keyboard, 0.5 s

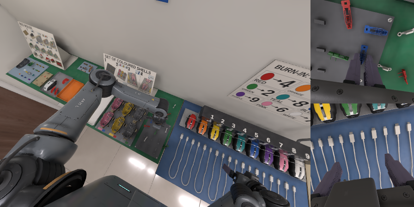R 423 647 -107, 14 94 31, 91 0 -42, 94. L 23 764 167, 0 100 0, 41 0 91, 14. Base. Head 25 66. Camera 794, 0 91 41, 100 0 0

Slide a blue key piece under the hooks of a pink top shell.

L> r2 x14
